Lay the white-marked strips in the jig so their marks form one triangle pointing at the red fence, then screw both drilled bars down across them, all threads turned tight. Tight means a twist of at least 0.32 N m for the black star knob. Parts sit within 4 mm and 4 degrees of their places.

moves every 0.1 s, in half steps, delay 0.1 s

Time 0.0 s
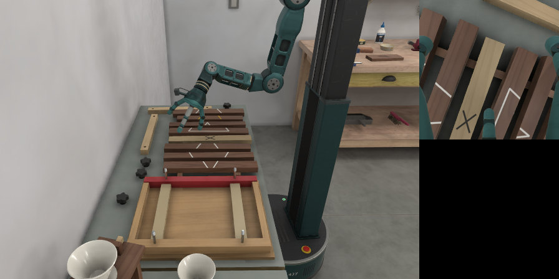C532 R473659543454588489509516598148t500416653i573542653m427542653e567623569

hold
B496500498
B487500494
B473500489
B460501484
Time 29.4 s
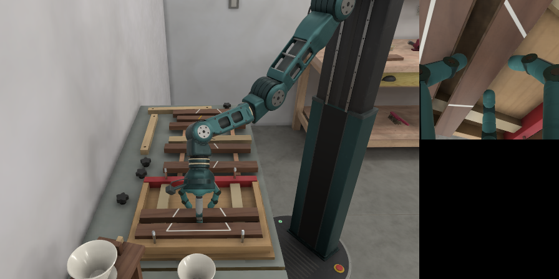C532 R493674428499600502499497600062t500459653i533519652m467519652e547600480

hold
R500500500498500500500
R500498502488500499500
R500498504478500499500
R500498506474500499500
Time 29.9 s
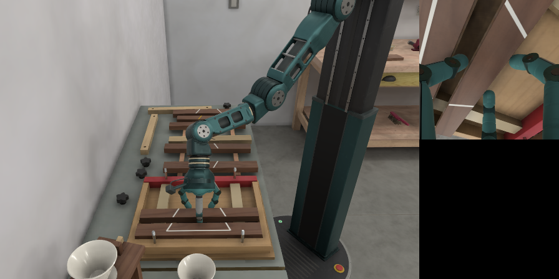C532 R493673428499600499499501600062t500461653i534519653m466519652e548601481

R500496506472500499500
R498496506470500499500
R498498504472500499500
R500498492484500499500
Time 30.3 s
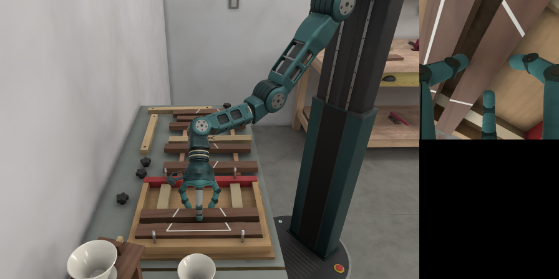C532 R493673428500598479499521598062t500461653i534519653m466519652e550606488

R501500482
R501500474
R501500472
R501500476
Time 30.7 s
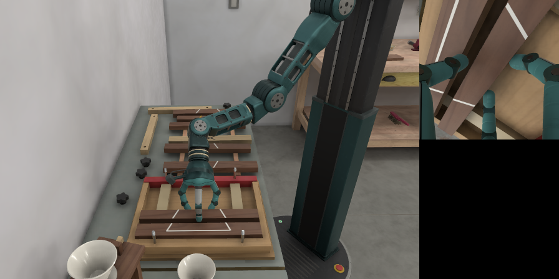C532 R493672425500596472499528596062t500461653i534519653m466519653e550606488

R499500482
R500498492
R500496502
R500484508
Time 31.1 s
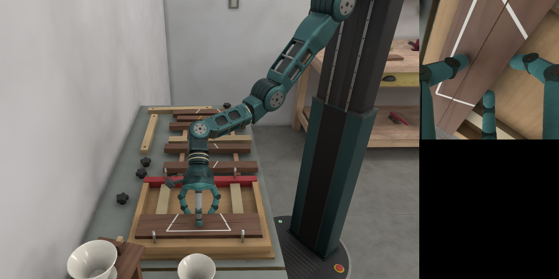C532 R493672421500596472499528596062t500461653i534519653m466519653e549604485

R502474508
R502478506
hold
hold
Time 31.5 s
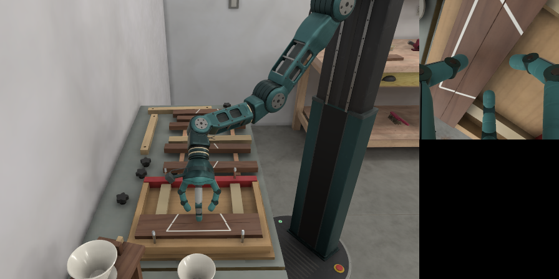C532 R493668423500596472499528596062t500461653i534519653m466519653e550606487

hold
R501498516497494516500t500495500i505503500m495503500
R502498536495486534500t500494500
R507496564496474554500i505503500m495503500
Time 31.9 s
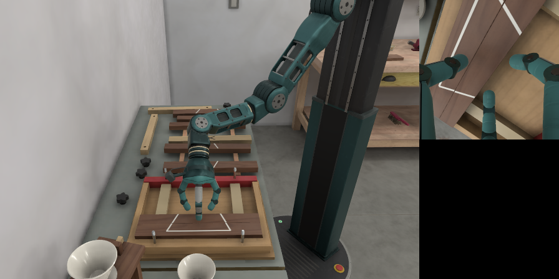C532 R493668424496596471496529596064t500460653i534520653m466520653e552607488

R508492586501464570500
R511494609513456577500
R509494620525452575500
R507494626537450568500
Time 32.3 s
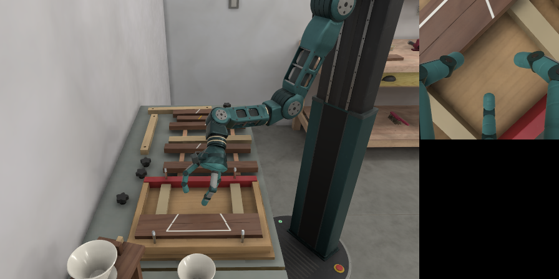C532 R494666444456584467456512589074t500455653i539523653m461523652e575621505

R504494630548452558500
R504496632558454549500
R504498632564456539500
R504500632571458531500
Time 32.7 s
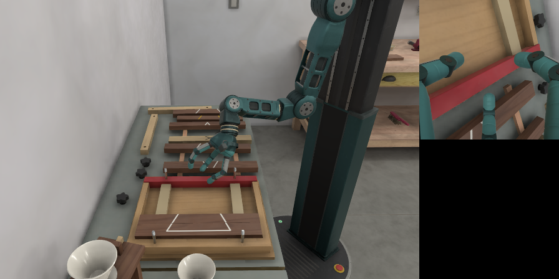C532 R494665469436572473435467568074t500455653i539523653m461523652e584623510

R504500632575460525500
R502500632577462517500
R502500632578464511500
R500500632580462505500
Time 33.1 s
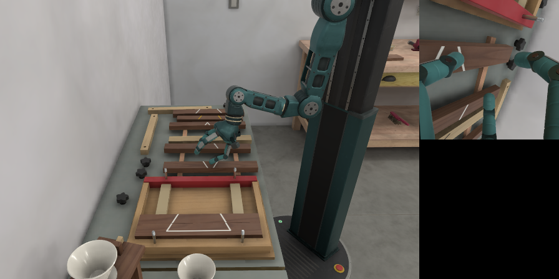C532 R495664501427568491431428511074t500455653i539523653m461523652e590624512

R502502634582462502500
R502502632580462495500
R502502632579462489500
R500502634577462483500
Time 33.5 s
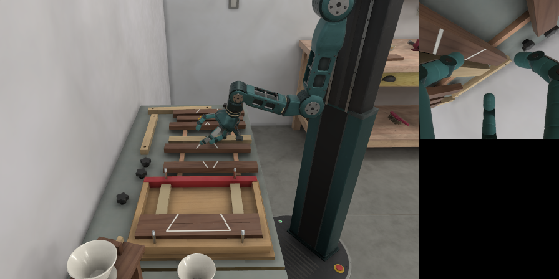C532 R496664525427568506436436458074t500455653i539523653m461523652e592624513

R500502634573460477500
R500502634567458471500
R500502632561456467500
R500502634554452460500
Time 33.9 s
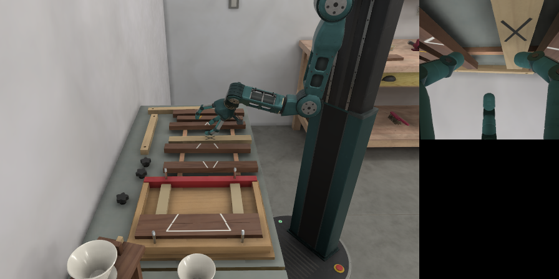C532 R497665554434572521450478416074t500455653i539523653m461523652e591624514

R500502634544448454500
R498504630530446449500
R497506620516446449500
R498504598506456456500
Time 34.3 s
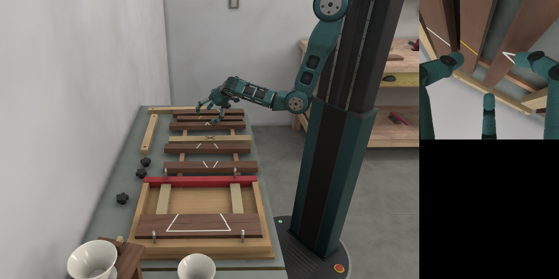C532 R498666585454586521491519402074t500455653i539523653m461523652e578621524

R499504568501468468500
R501502534499482484500
R502498510
hold
